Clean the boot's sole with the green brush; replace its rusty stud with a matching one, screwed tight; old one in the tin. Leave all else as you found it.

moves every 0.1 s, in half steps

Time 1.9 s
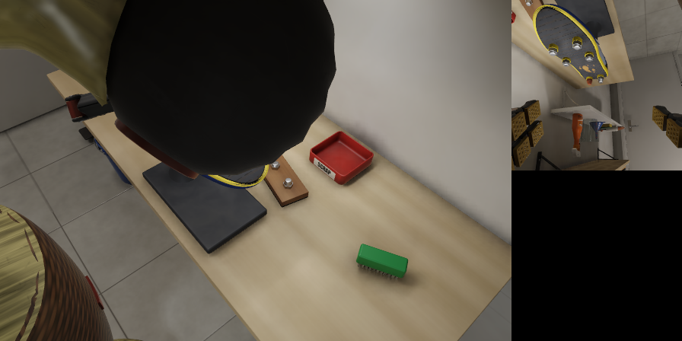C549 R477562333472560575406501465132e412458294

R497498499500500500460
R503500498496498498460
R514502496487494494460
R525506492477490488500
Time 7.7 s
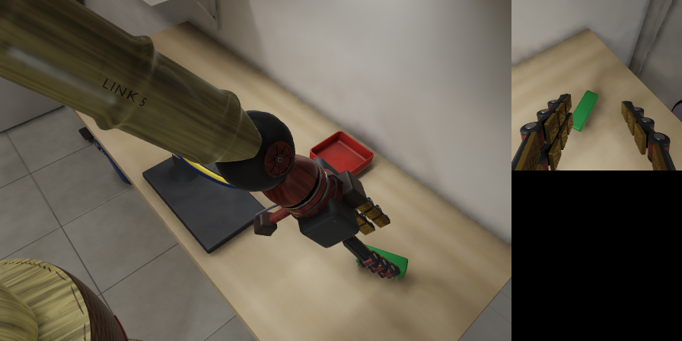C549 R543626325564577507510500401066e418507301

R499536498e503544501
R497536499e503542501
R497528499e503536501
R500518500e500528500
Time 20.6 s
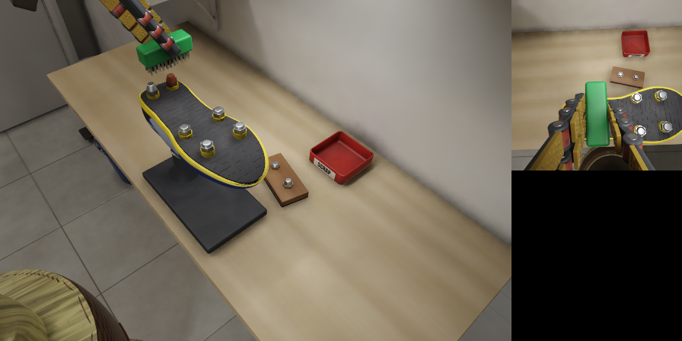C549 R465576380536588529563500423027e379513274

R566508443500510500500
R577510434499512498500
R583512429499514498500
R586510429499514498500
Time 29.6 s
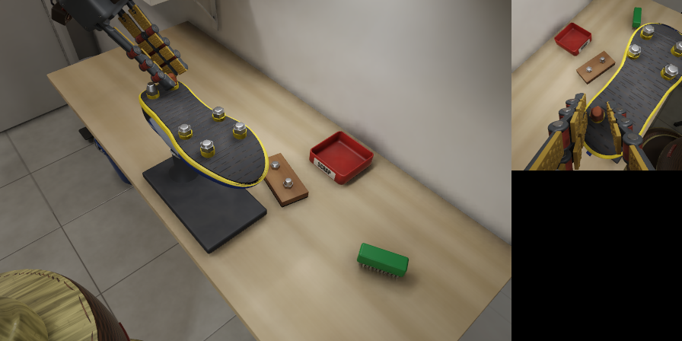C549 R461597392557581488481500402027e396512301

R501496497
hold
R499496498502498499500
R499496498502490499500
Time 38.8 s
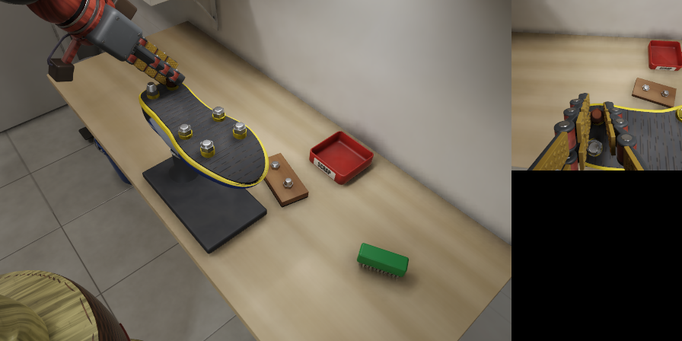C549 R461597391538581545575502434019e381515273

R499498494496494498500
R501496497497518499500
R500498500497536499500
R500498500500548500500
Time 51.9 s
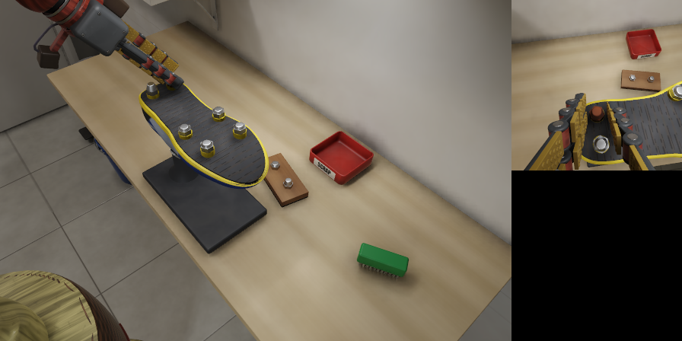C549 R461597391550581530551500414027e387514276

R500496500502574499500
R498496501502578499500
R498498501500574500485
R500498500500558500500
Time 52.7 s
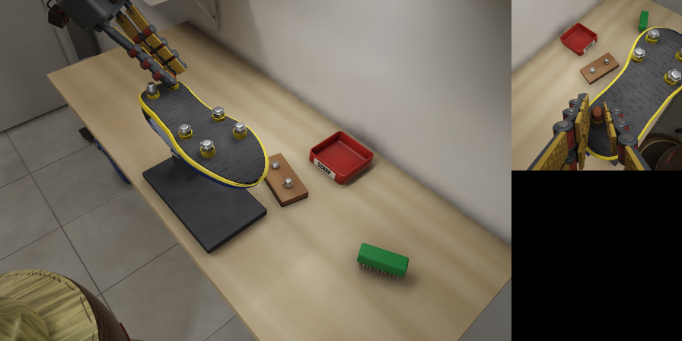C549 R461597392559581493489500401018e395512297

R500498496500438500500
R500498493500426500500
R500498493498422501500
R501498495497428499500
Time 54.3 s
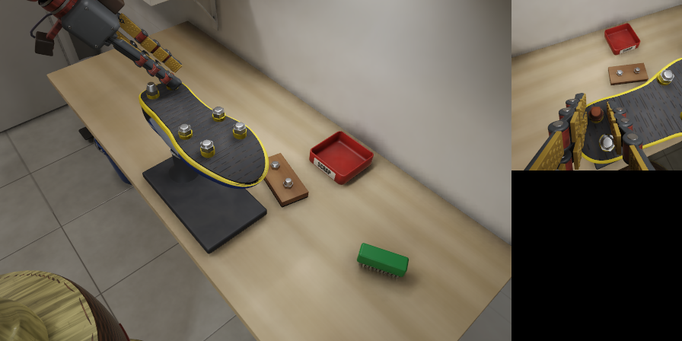C549 R461596391557581516528500404027e391513283

R501498502500574500485
R499498498500560500500
R498498497500540500500
R499498494501512502500
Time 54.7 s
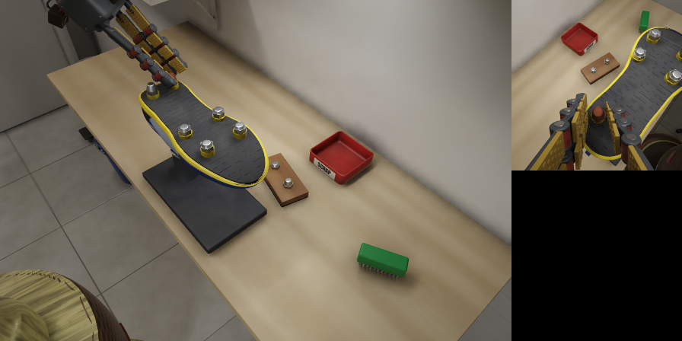C549 R461597392559581491485500401022e396512299

R500498493501486502500
R500496496502460499500
R499496494500438500500
R500498493500426500500
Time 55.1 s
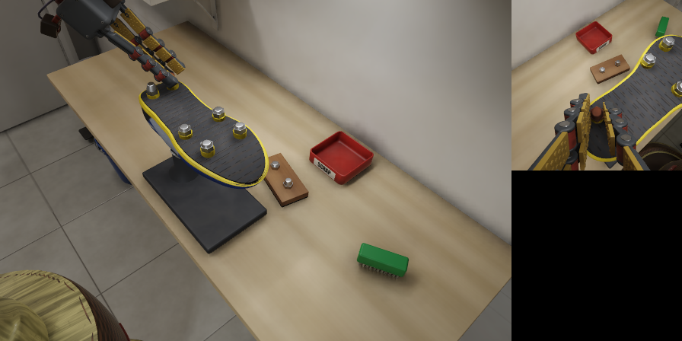C549 R461597392559581502503500400017e393512289

R500498493498424501500
R501498495497430499500
R500498496496440500500
R500498496496446498510
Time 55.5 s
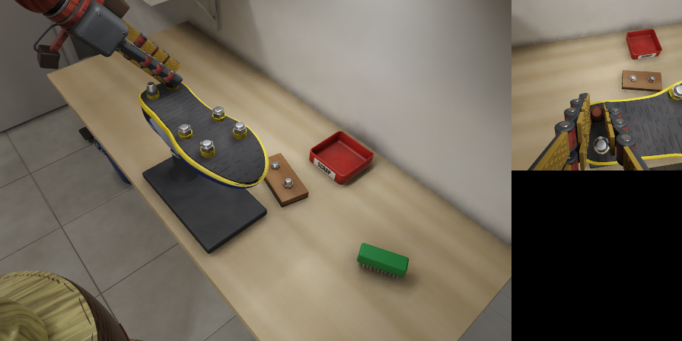C549 R461597391549581533554502416017e385514275

R500498496498456497500
R502498496498466497500
R501498497496488498500
R501498497497512499500
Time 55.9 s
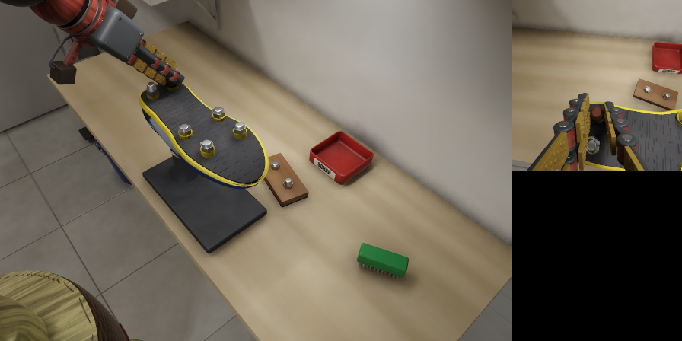C549 R461597391537581545576501436021e380514274

R498496497499532498500
R498496497499546498500
R497496499500554500500
R498496501502564499500
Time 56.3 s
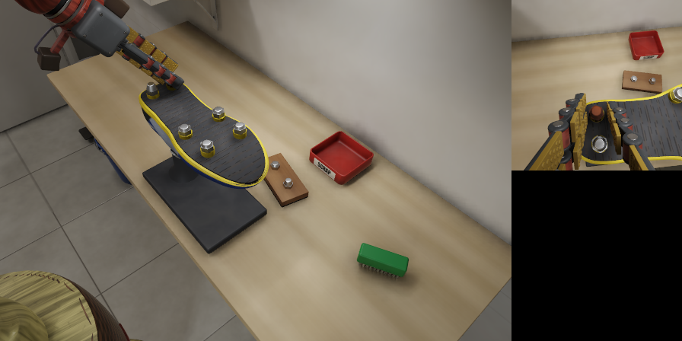C549 R461597391549581531554500416027e386514276

R500496500502574499500
R500496500502578499500
R500496500500576500486
R499498498500562500500
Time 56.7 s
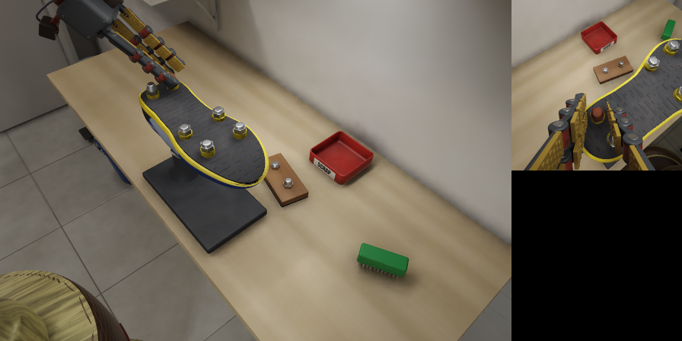C549 R461596392559581505509500400027e394512292

R499500498501542502500
R500498496501516502500
R500496493500490500500
R499496491500462500500
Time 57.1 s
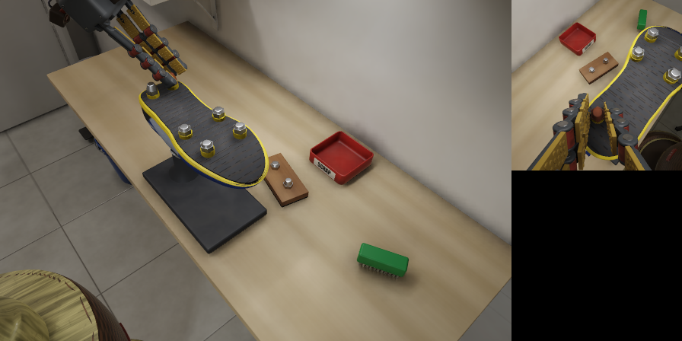C549 R461597392558581492488500401018e396512298

R499496494502440499500
R499496494500428500500
R499496494498424501495
R499498494498426501500
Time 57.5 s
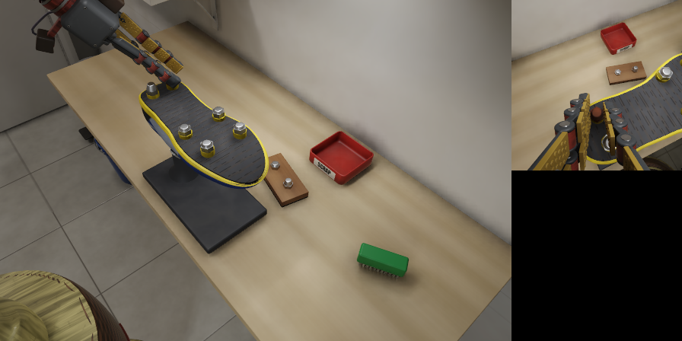C549 R461597391556581518529501404017e389513280

R499498494497436499500
R500498496496446498510
R500498496496456498500
R500498496496466498500
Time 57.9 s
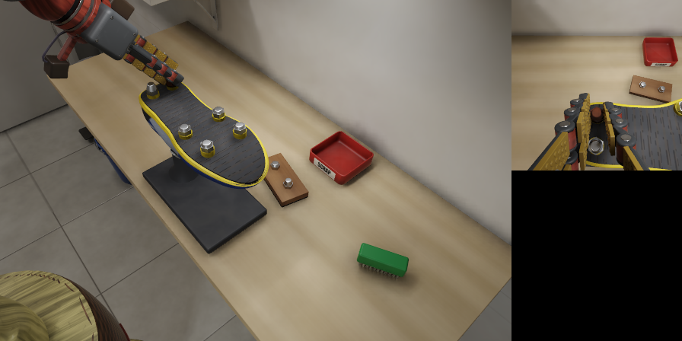C549 R461597391540581543572502430018e381514273

R500498496498478497500
R502496496
hold
hold
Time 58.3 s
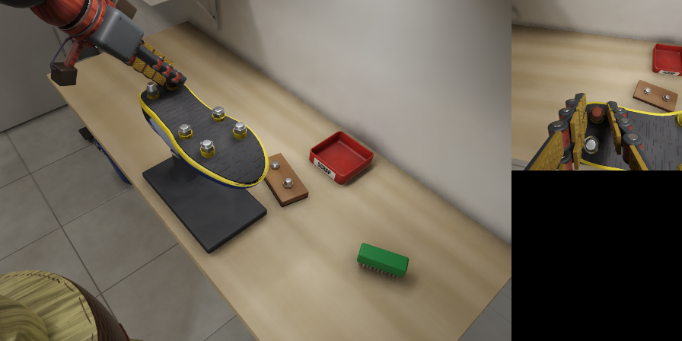C549 R461597391537581546578500438027e380514273

hold
hold
R499496498500512500500
R499496498500524500500
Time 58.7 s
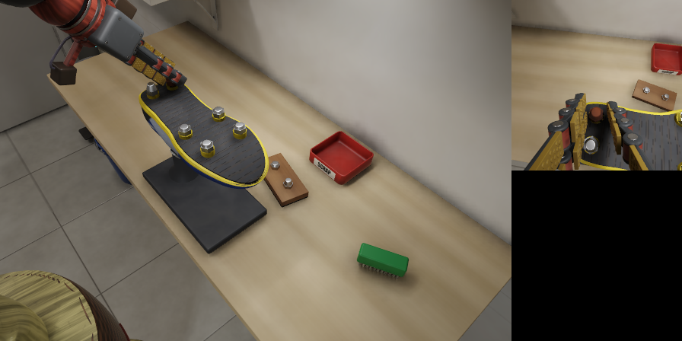C549 R461597391539581545576500435027e381514273

R497496499501538502500
R497496499501548502500
R497498499500558500500
R498496501500570500500
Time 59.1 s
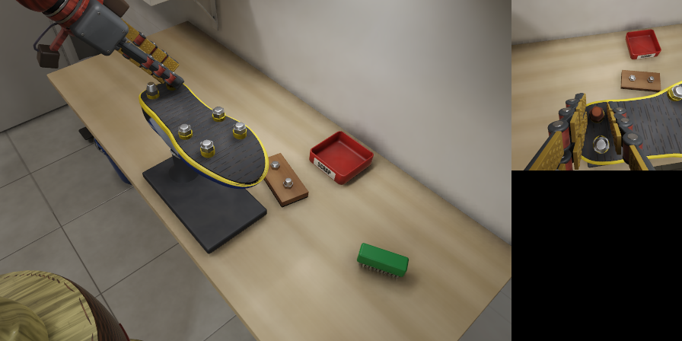C549 R461597391551581529550500413027e387514277

R498496501500578500500
R500496500502578499500
R500498500502572499485
R499498498500554500500
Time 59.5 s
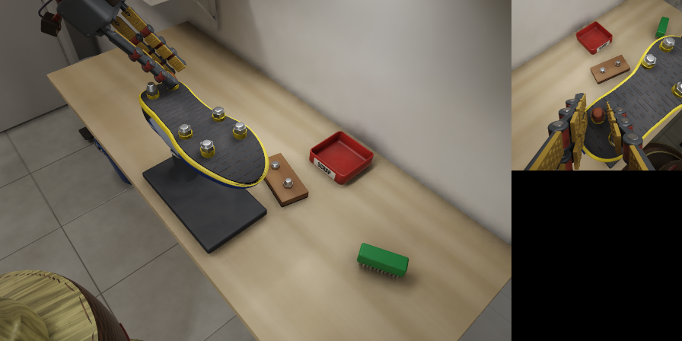C549 R461596392559581499497500400027e395512294

R498498497500532500500
R499498494500504500500
R500498493501478502500
R500496496501452502500
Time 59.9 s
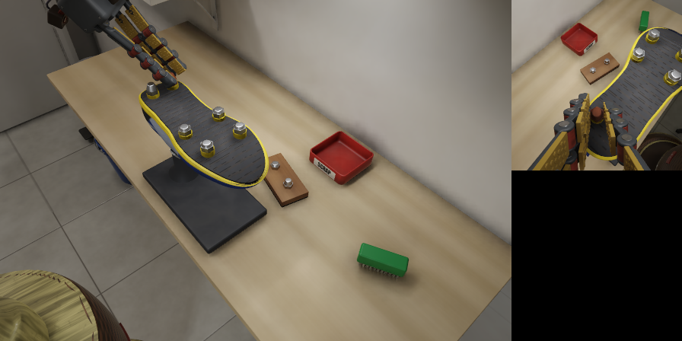C549 R461597392559581494491500400018e395512297

R499496494500434500500
R499496494500426500500
R499498494498426501500
R500498496497432499500
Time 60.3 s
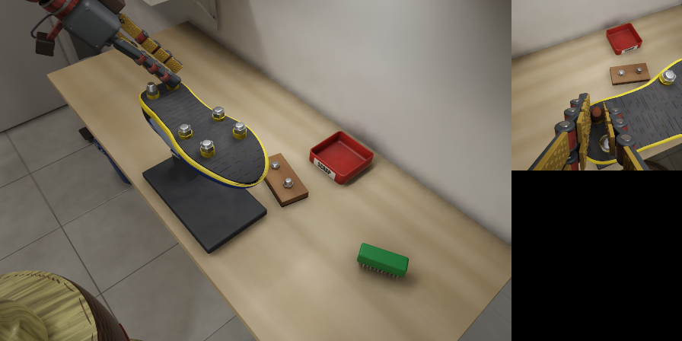C549 R461597391555581522535502406017e388513278

R500498496496440498500
R500498496496448498510
R500498496496458498500
R500498496498472497500
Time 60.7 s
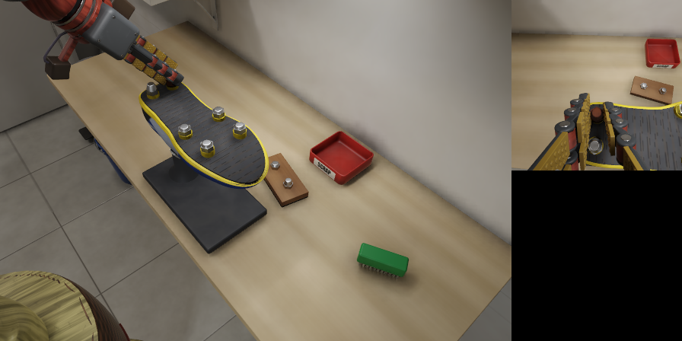C549 R461596391540581543571501430017e381514273

R500498496499496498500
R498498497497520499500
R498498497497538499500
R496498498500548500500
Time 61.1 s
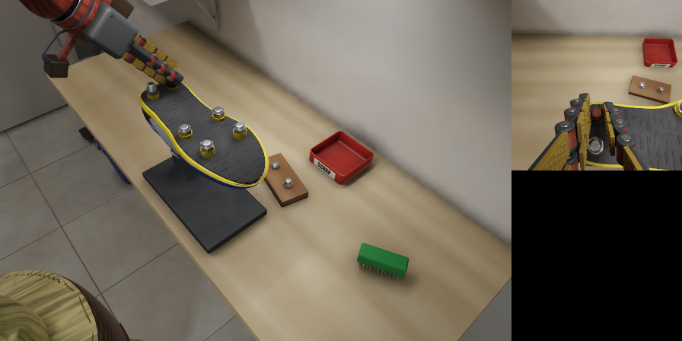C549 R461596391542581541570500428017e383514274

R497498499500558500500
R497498499501568502500
R498496501503574501500
R501496502502576499500
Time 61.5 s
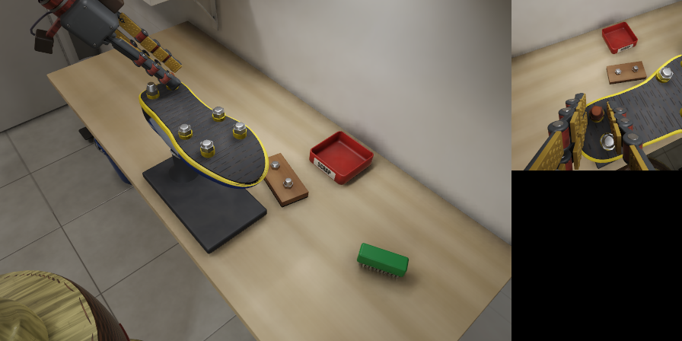C549 R460597391557581515525500403027e391513284

R501496502500572500486
R501496502500556500500
R501496497502536499500
R500496493502506499500
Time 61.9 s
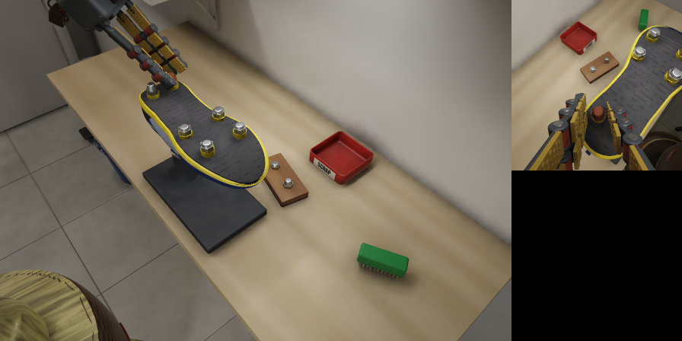C549 R461597392558581490484500401027e396512299

R500496493500480500500
R499496494500456500500
R500494496500438500500
R499494494500426500500
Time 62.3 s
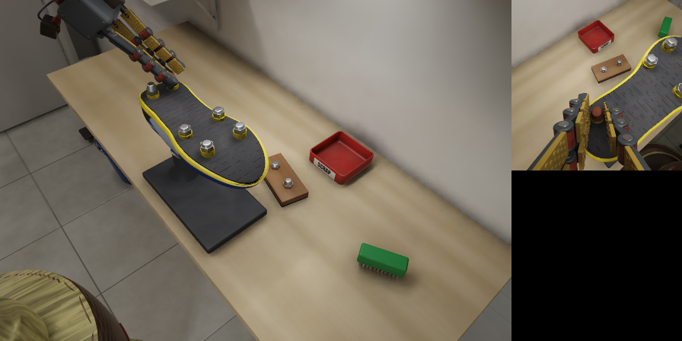C549 R461597391558581508512500401019e393512288

R500496493500422500493
R501496495497428499500
R500496496496440498500
R500496496496448498510
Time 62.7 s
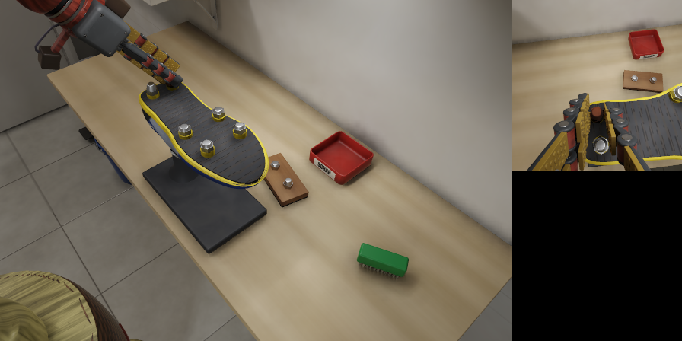C549 R461597391546581536561501421018e384514275

R501496495499458498508
R501496497498472497500
R501496497498496497500
R499496498499518498500
